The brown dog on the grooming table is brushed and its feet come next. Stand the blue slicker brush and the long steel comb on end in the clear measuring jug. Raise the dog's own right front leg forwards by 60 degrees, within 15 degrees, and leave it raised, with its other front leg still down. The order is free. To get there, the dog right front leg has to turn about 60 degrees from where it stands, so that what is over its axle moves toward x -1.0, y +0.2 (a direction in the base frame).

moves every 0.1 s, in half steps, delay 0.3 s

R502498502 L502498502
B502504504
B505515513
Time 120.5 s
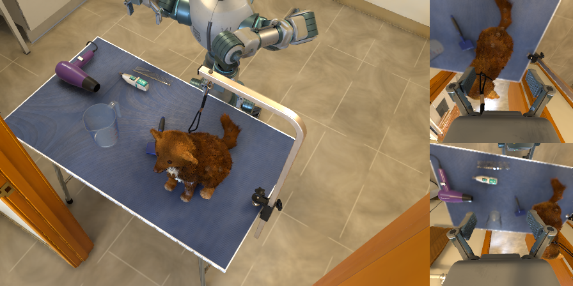C559 R448734516500600500593500464096e398712570 L512739434500600500593500463096e573708483

B510529526
B514541537
B516550545
B517555549
B518555549
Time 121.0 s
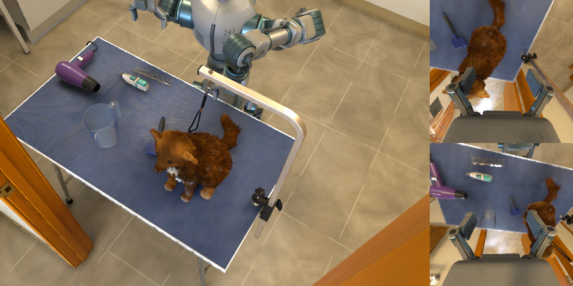C559 R456735507501600500595499469096e404711560 L525739429501600500595499468096e582708480

B517550546
B514541540
B510529529
B506516517
hold
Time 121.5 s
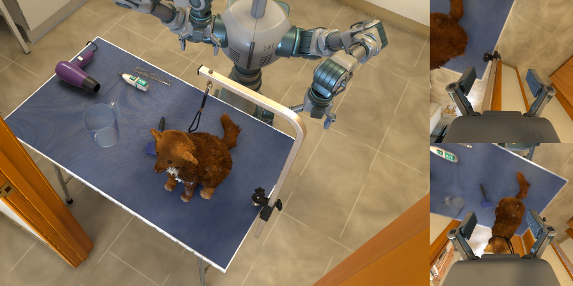C559 R499734477499600501599501486096e434711521 L581740413499600501599501485096e624708475

hold
hold
hold
hold
hold
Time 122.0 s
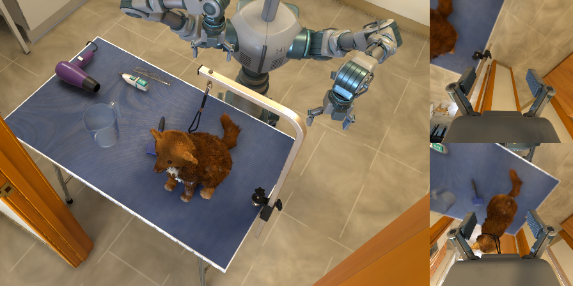C559 R504735473501600500600499491096e441713512 L588739412500600500599500490096e633707475

hold
hold
hold
hold
R500494504e499508482 L498492504e501510488 B500500500
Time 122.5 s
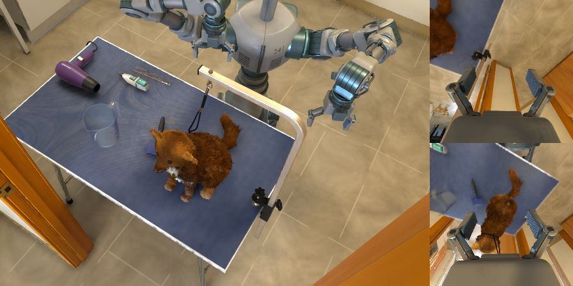C559 R507734473500600500600500491096e443712511 L591739412500600500599500490096e636708475

R502482506e497518454 L500480506e512520473
R502464506498500500500e498514444 L504464506498500500500e515520463
R502452504e504488468 L504452506e507514462
R502444506e509466491 L502442506e490506465
R502448506e508458501 L502448504e484492477
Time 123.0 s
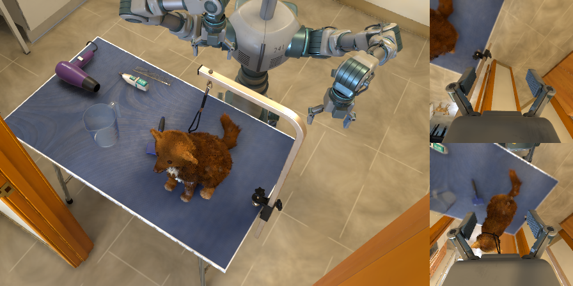C559 R506730473500600500600500491096e442714504 L591735412500600500599500489096e638710471

R502458502e506460502 L500460502e487476491
R500462500e504462502 L500462500e486466499
R500458500e506460502 L500458500e484462501
R500458500e506462500 L500460502e484464501
R500460500e504464500 L500464500e486466501
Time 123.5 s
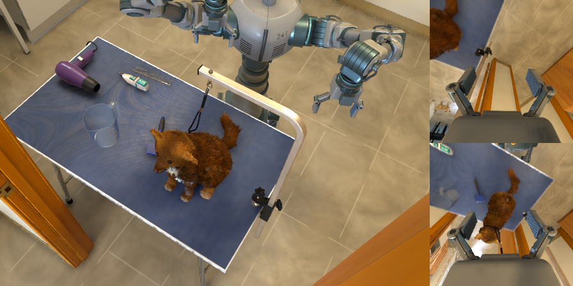C559 R507717474500600500600500491096e444703505 L591722413499600499599500490096e637705468

R500470498e502466500 L500474498500500500500e490468499
R500486498502500500500e498478498 L500488498502500500500e494480498
hold
hold
R502496500
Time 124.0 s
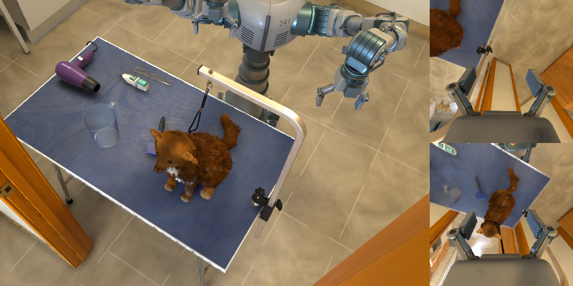C559 R506709473500600500600500491096e444694506 L591714412500600500599500490096e635697469

hold
hold
R488508497502506496500e489506509
R471528484507514490500e473516518
R456544475509520485500e461534513
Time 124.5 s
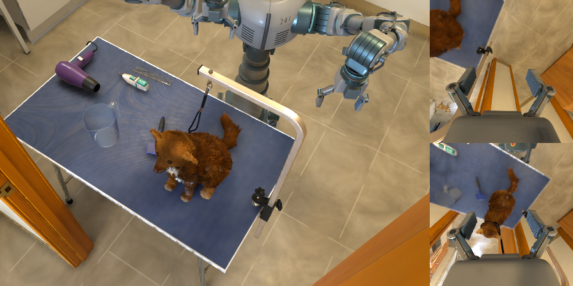C559 R507710473500600501600500491096e444693506 L591715412500600501599500490096e635696469

R448552470511524481500
R442558466513528479500
R442560464515528479500
R442560466515528481500
R442560466513528481496
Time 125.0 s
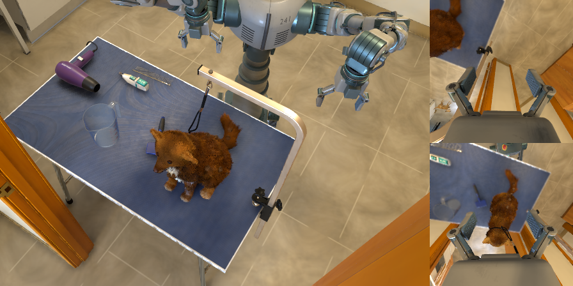C559 R496720466514599508596489474096e436701509 L591714412500600501599500490096e635696469

R442560466513528481500e471550514
R444560464513528479492e477542512
R446560464513528479500
R446560464515528481491
R451562461515528481500
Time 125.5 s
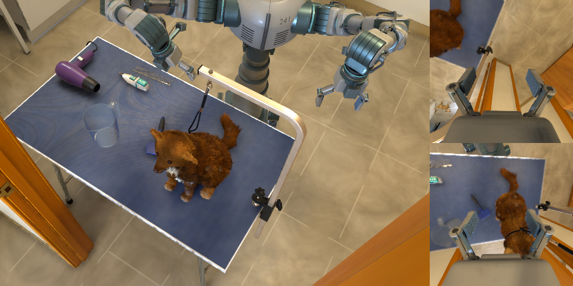C559 R478740454539591516579475445085e424719514 L590714412500600501599500490096e635696469

R459564457513528481491
R467568454513528481500
R473570452513528481491
R481570451513528481500e510526473
R488570447513530481491
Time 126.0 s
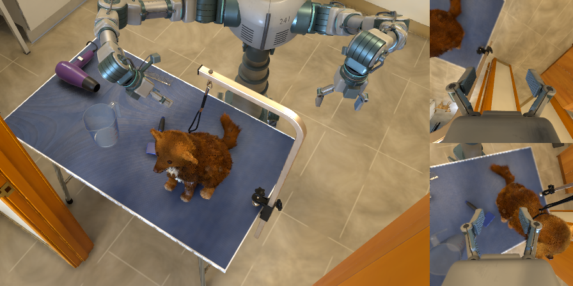C559 R466756443558580515559472424069e421728514 L590714412500600501599500490096e635696469

R494570445513530481500
R496572446513528481496
R496572446513528481500
R498570446513528481500
R499566450511528481500
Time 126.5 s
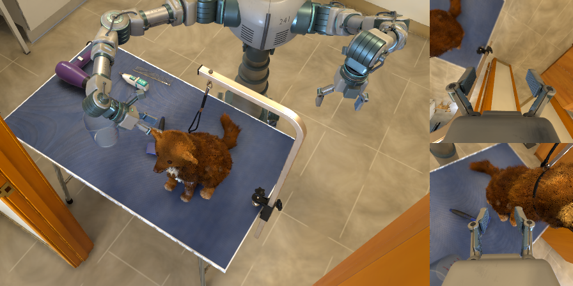C559 R460777428576565508530475408050e423737507 L590714412500600500599500490096e635696469

R499560454511526483500
R501550458509522485500
R502540464507518486500
R503524478505512492500
R507506492
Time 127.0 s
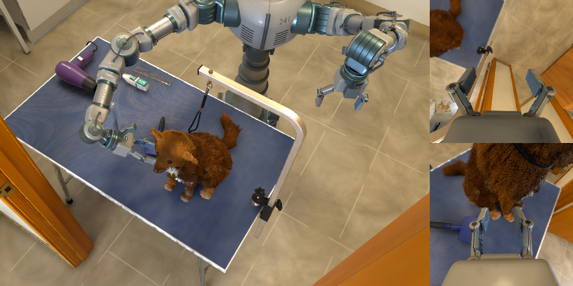C559 R458797414587550495502485401049e431751495 L590714412500600500599500490096e635696469

hold
hold
hold
hold
hold
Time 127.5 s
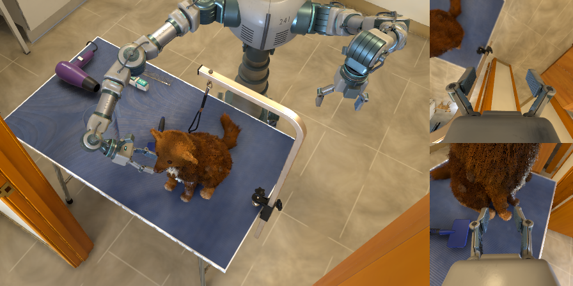C559 R458802410589545490495488401049e437757489 L590714412500600501599500490096e635696469

R506492506
R508492507
hold
R504494504
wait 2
R516516501
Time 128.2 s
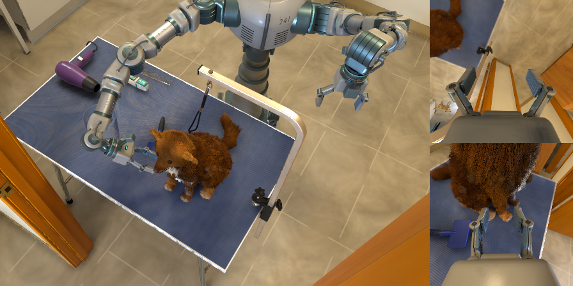C559 R458801410588546490495488401049e436756490 L590714412500600501599500490096e635696469

R530538498
R538552495500500498500
R541554493
R544548495
R544538497
R540530499e519514487
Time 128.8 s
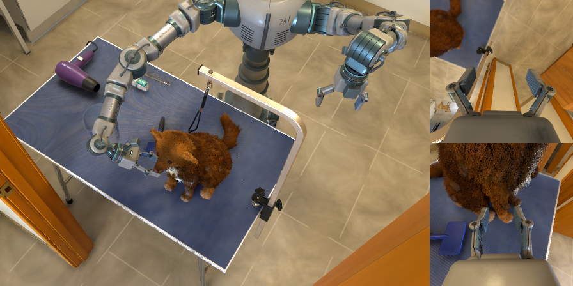C559 R464811408589545490495488401049e440763487 L590714412500600501599500490096e635696469

R538524501e517510487
R530514500
R522510501
R514504503
hold
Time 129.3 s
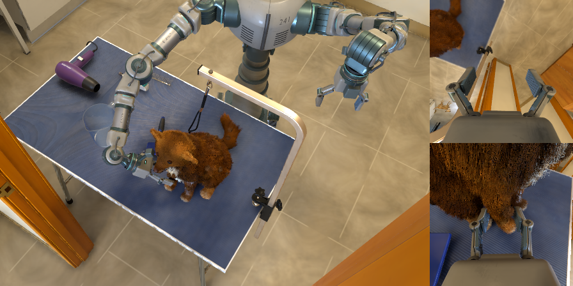C559 R475821407589544490495488401049e443766486 L590714412500600501599500490096e635696469

hold
R502494504500500500478
hold
hold
hold
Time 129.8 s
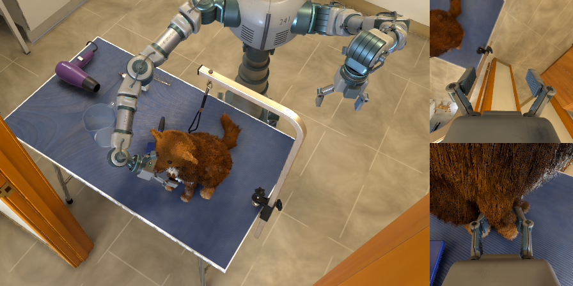C559 R477823407589545490495488401049e443766486 L590714412500600501599500490096e635696469

hold
hold
R500494498492500505500
R497492492485500509500
R495490488483500511500
R493488485481500513500
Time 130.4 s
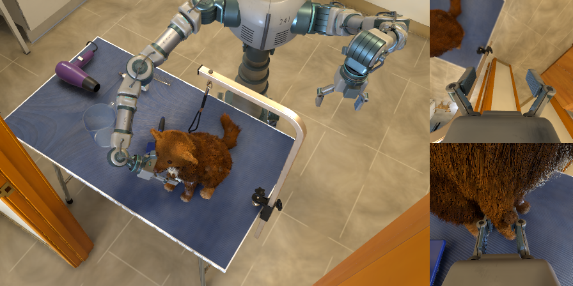C559 R476822407589545490495488401030e442766486 L590714412500600501599500490096e635696469

R493486485477500514500
R493486483475500514500
R493484483475500514500
R493482483475500516500
R493478483473500516500
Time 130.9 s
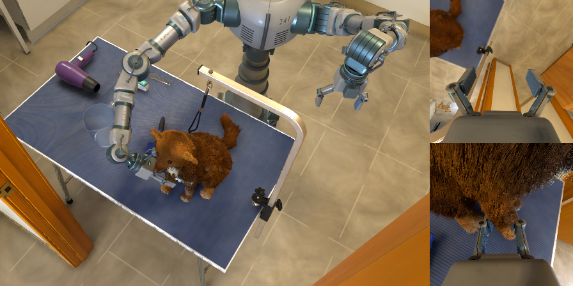C559 R474821403583552482497471404029e439763488 L590714412500600501599500490096e635696469

R495476484473500516500
R495474484473500516500
R497472484473500516500
R497472486473500516500
R499472488473500516500
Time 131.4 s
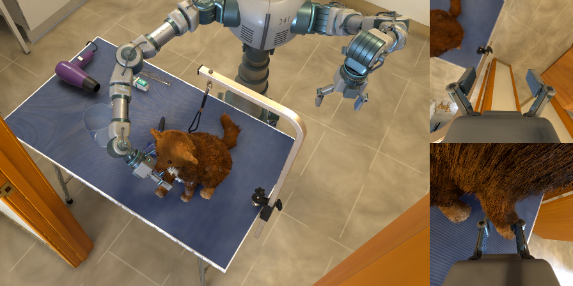C559 R471818399575558468504448415029e434759493 L590714412500600501599500490096e635696469

R501470490475500514500e491486507
R503472492475500512500
R505470492477500512500
R506474496479500513500
R506474496481500511500
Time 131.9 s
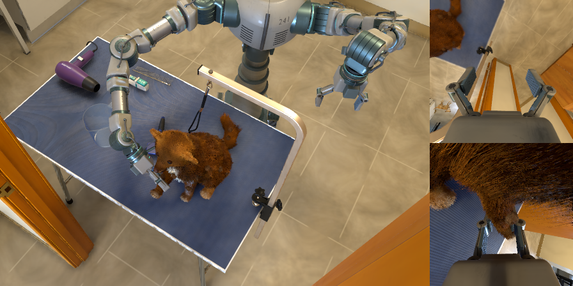C559 R468813395565560452514429431029e429755498 L590714412500600501599500490096e635696469

R508476499485500507500
R510482501492498503500
hold
hold
R512490503502500498529
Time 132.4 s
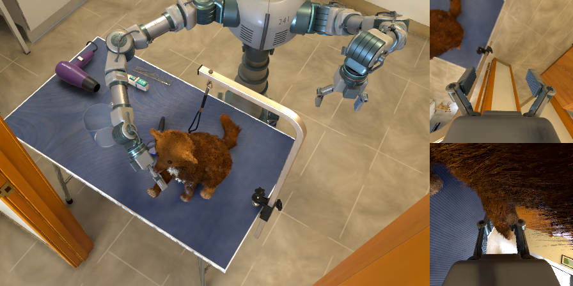C559 R467809393558556441523419446029e426753502 L590714412500600501599500490096e636696469

hold
hold
hold
R496498506
R481488517
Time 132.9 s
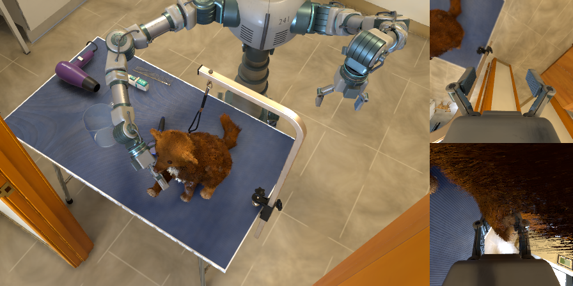C559 R468807393558556441524419447048e426753502 L591714412500600501599500490096e636696469

R466476530
R457458537
R455444541
R461436535
R470430526500500500500
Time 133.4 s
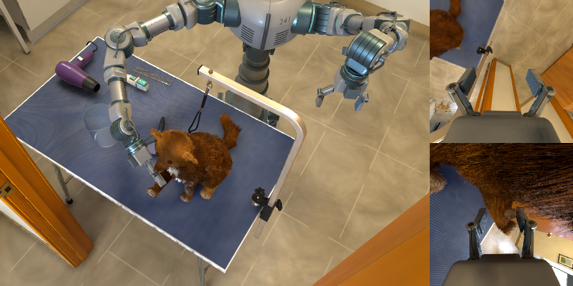C559 R463805397558556441523419446058e422751509 L590714412500600501599500490096e635696469

R481430517
R491438511e498474506
R498462506e500486498
Re502498494
hold
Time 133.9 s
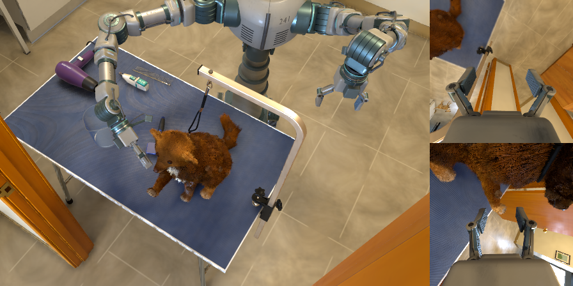C559 R454789404558556441523419446058e418746517 L590714412500600501599500490096e635696469

hold
hold
hold
hold
hold
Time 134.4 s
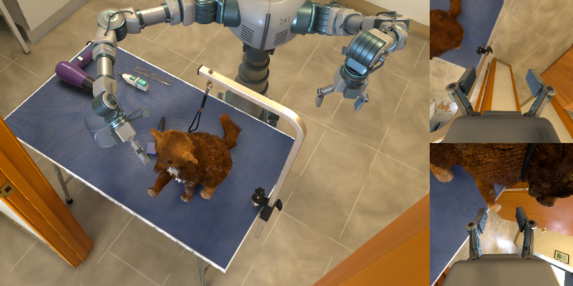C559 R453785404558556441523419446058e418744517 L590714412500600501599500490096e635696469

R502496502
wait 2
B497499500
B486496500
B472492500
B460488500
B451485500
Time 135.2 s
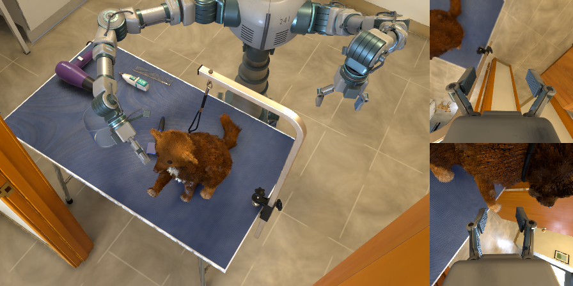C559 R453785404558556441523419446058e418744518 L590715412500600501599500490096e635696469

B445484500
B445484500
B449485500
B456488499
B466491499
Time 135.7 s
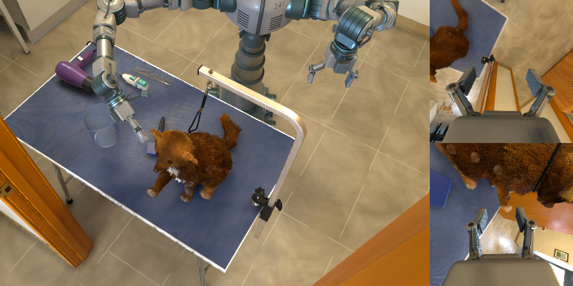C559 R448785431558556441524419446058e412744547 L586714439500600501599500490096e629696498

B480495500
hold
hold
hold
hold
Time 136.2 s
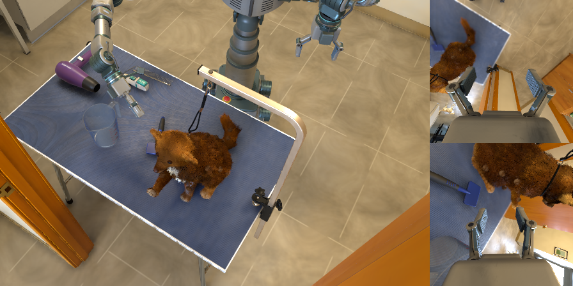C559 R444784451558556440523419447058e410744563 L581714458500600500599500489096e627696514

hold
hold
hold
hold
hold
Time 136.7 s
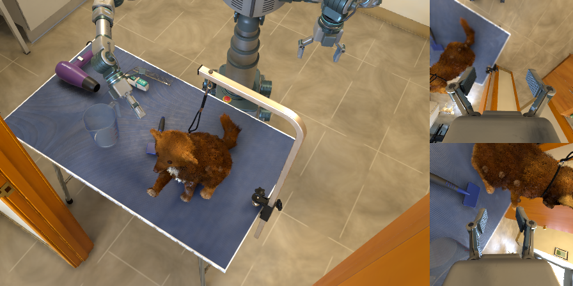C559 R445784450558556441524419446058e410744563 L583714457500600501599501489096e627696514

hold
R511506517501492514500
R516518531500484528500
R520522537500480532500
R520522537502480532500
